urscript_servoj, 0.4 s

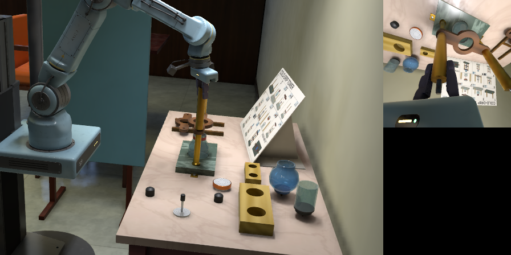R joints 6 22 -1 90 -15 73 -64, 578 -46 270, 10 7 -99, -56 83 0, 25. Torso joints 417. Camera 670 -1548 702, -7 94 -35, 99 10 7
servoj([0.1080, 0.3880, -0.0134, 1.5774, -0.2630, 1.2825, -1.1115])
rq_move(168)
set_torso([0.417])

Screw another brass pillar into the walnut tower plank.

servoj([-0.0587, 0.4067, -0.2025, 1.5591, -0.2587, 1.2617, -0.3336])
rq_move(202)
